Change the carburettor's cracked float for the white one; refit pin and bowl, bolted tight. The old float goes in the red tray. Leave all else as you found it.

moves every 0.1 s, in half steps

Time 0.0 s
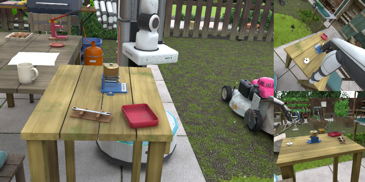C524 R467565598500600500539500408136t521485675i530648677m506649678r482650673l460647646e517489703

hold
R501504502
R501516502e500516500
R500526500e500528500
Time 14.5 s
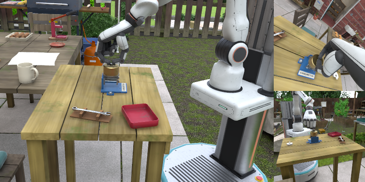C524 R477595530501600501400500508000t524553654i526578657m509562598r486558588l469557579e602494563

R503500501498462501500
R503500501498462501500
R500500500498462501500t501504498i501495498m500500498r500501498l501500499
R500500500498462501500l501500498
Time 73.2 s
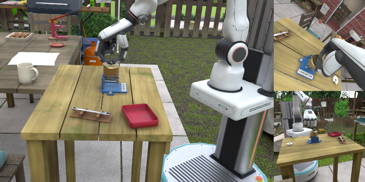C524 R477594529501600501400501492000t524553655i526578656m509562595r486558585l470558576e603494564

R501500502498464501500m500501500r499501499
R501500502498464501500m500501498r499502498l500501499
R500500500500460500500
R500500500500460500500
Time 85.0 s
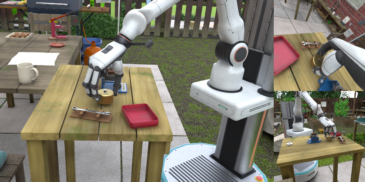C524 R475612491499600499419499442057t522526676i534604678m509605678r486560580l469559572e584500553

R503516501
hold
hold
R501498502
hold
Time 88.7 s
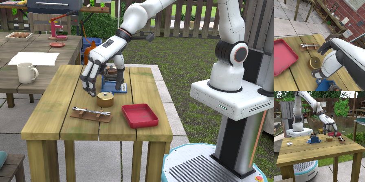C524 R475604491498600499419498442090t521511677i533622678m509622678r486557594l470556584e586499554

R501472502
R503488501
hold
R501498502
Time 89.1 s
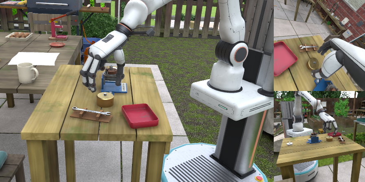C524 R475601491498600499419498442090t521511677i533622678m509622678r486557594l470556585e587498555

R501498502
hold
Rt500499500i499502500m500497499
Rt500492501i496510501m498477491
Rt500483501i492517501m498453468
Rt501481500i492517500m499448447
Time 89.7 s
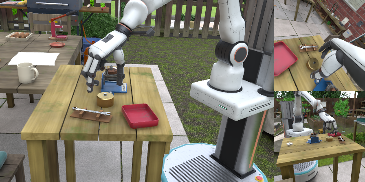C524 R475601491498600499419498442091t521502678i529633679m507596666r486557594l470556585e587498555

Rt500482497i492515497m501466445
hold
Rt500494498m501496486
Rm501499492
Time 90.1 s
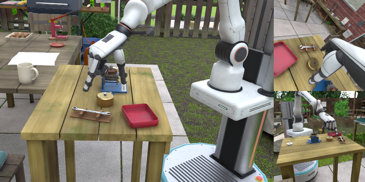C524 R475601491498600499419498442097t521484675i522645677m508561611r486557594l470556585e587498555

Ri500503499m501500494
R501496502500502500500t500512502i500494501
R500492504502504499500t500518502i500488501
R500484509504506495500t500516501i500489500
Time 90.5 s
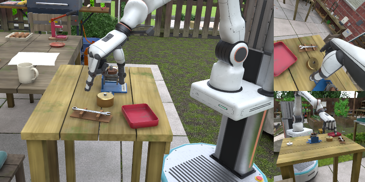C524 R475600492499600500418499443079t521498677i522635680m509561606r486557594l470556585e587498555

R498474514505508493500t500511500i500493499
R499468519509512491500t500511500i500493499
R498466522510514488500t500514500i500488500
R497468524510514488500t500512500i500489500
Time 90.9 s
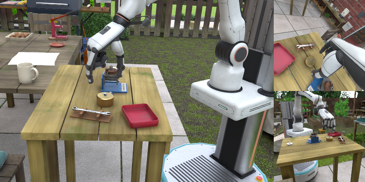C524 R475594496507600505413508451058t521513677i522624678m509561606r486557594l470556585e587498555

R495470530510516488500t500510499i500488500
R496476531510516488500t500508495i500488494
R495482534509514486500t500509488i500488489
R494490537509514486500t501509483i501488481
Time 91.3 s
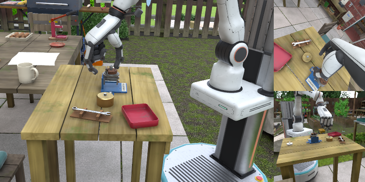C524 R474589503517598510409519463037t522526669i522607669m509561606r486557594l470556585e585499554

R493494539509514486500t500504490i502489484
R494498541509514486500t501504490i502490490
R494498541509514486500t502508494i502490497
R494500541507514487500t502512495i501490500
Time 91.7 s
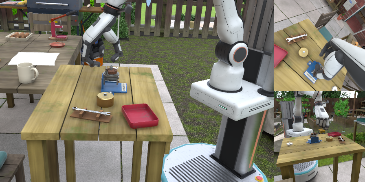C524 R473589512528595513408531475022t524534656i524593656m509561606r486557594l470556585e580501554

R495500543506514486500t501510498i500494500
R496500540506512486500i500495500
R494500541506512486500t500504500i500496500
R494500541504514487500t500501500i500499500
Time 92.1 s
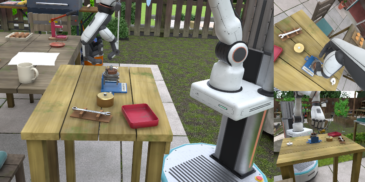C524 R472589521539591512410541485010t524543655i525587657m509561605r486557594l470556585e574504554

R495502543504514487500t500502498i501495498m500500498r500500498l500500499
R496508540504514487500t500500499i500499500m500501500r499500500l500499500
R495514539505514484500t500504500i500499500l500500501
R495520534503514485500t500503500i500497499m499500501r499500500l501500500
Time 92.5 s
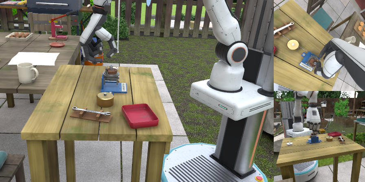C524 R471591529551586510414551497007t524545654i525586656m509562605r485557594l470555585e568508555

R496524531503514485500t501510497i502490496m500500496r500500496l501501497
R497526529502512486500t500499500i500500501m500500501r501500500l501500500
R497530524502512486500t500500501l500500501
R498524522502510490500i499506502r500500502
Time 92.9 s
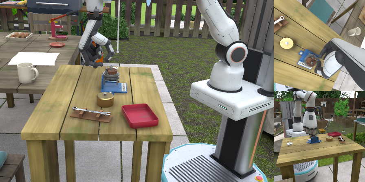C524 R471597535560580505420560506004t524547654i526584657m509562606r486557594l470555584e560513556

R500516513501506493500
R501506506
hold
hold
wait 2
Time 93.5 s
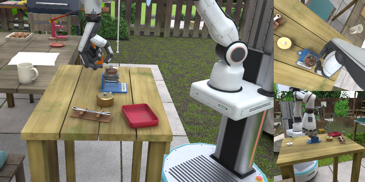C524 R471599536562578504422562507004t524548654i525585656m509562606r486557594l470556585e558515556

hold
R504500500
R505502497
R506504495
R508504494
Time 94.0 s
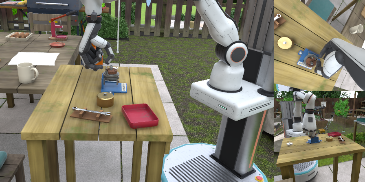C524 R471599535562578504422562507004t524548654i525585656m509562606r486557594l470556585e558514556

R510506493
R509506491
R506504495
R505502497
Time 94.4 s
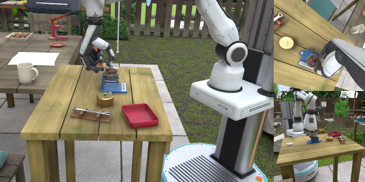C524 R473601534562578504422562507004t524548654i525585656m509562606r486557594l470556585e559514555

hold
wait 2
Rt500506500i500495500
hold
Rt500506500i500495500
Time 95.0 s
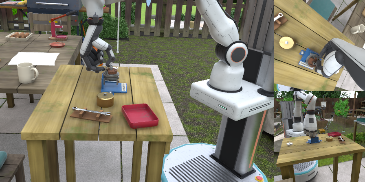C524 R473601534562578504422562507000t524552654i526582657m509562606r486557594l470556585e559514555

Ri501495500
Rt500502500i501495500
Rt500503500i501495500
Rt500499500i500499500
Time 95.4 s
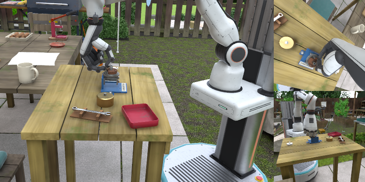C524 R473601534562578504422562507000t524555655i527577657m509562606r486557594l470556585e559514555

Rt500501498i500498498m500500498r500500499l500500499
Rt500502498i500497498m500500496r500501496l501501497
Rt500504498i500496498m500499495r500500496l501500496
Rt501504499m500500495r500500496l501501496
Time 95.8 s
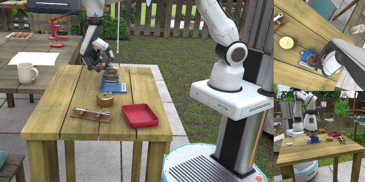C524 R473601534562578504422562507000t524555654i526576656m509562602r486557591l470556582e559514555

Rt501505498i501496498m500500495r500500496l500500497
Rm500500495r500500496l500501497
Rt501506498i501495498m500500496r500501496l500501497
Rt501507497i501494497m500500496r500501496l501501497
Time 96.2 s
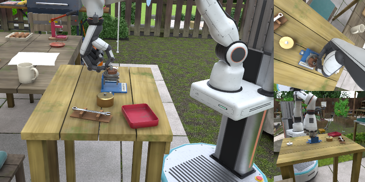C524 R473601534562578504422562507000t524555654i527576656m509562596r486557586l470557578e559514555

Rm500500496r500501496l501501497
hold
Rt501508497i501493497m500501497r499501497l500501497
hold
